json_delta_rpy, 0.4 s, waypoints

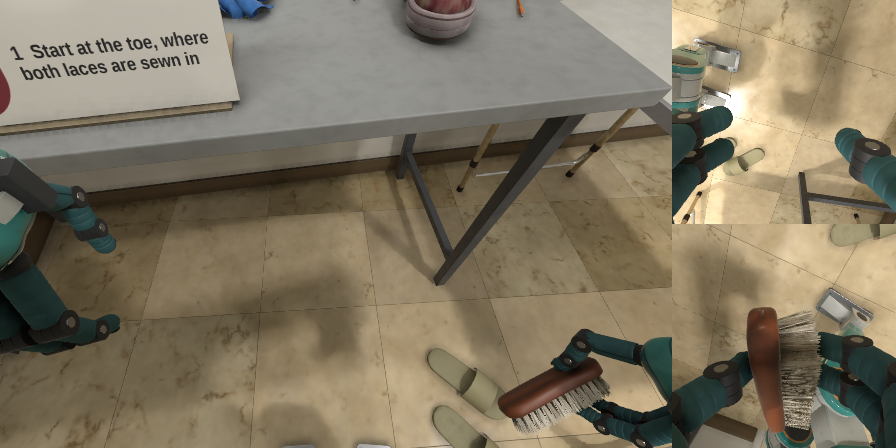R 209 -300 604, 9 31 -94, -86 -45 -23, 31, tips 0 -24 145, 12 24 146, -12 24 146. L 278 214 770, -1 0 -100, 96 29 -1, 66, tips 0 42 146, 12 -41 147, -12 -41 147. Base. Head 0 57. Camera 178 0 1020, 54 0 -84, 0 -100 0

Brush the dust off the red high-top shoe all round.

{"right": {"position": {"x": 51.6, "y": 45.5, "z": 73.6}, "rotation": {"roll": 13.4, "pitch": -17.2, "yaw": 1.4}, "grip": 0.14, "thumb": {"thumb_x": 0.0, "thumb_y": 29.4, "thumb_z": -13.7}, "index": {"index_x": 0.0, "index_y": -23.9, "index_z": -8.9}, "middle": {"middle_x": 0.0, "middle_y": -25.0, "middle_z": -9.0}}, "left": {"position": {"x": 32.3, "y": -46.2, "z": 84.2}, "rotation": {"roll": 0.1, "pitch": 0.1, "yaw": 0.1}, "thumb": {"thumb_x": 0.0, "thumb_y": 0.3, "thumb_z": 0.0}, "index": {"index_x": 0.0, "index_y": -0.3, "index_z": 0.0}, "middle": {"middle_x": 0.0, "middle_y": -0.3, "middle_z": 0.0}}, "base": {"forward": 0.7, "left": -0.2, "turn_left": 0.0}, "head": {"pan": -0.1, "tilt": 0.0}}
